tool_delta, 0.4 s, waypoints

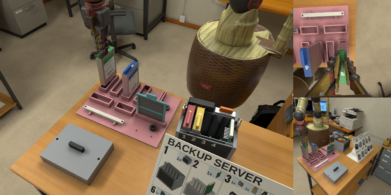R -173 520 758, 0 100 -1, -90 1 44, 9. Camera 737, 1 72 69, 100 -2 0

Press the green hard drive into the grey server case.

R503490415500499500491
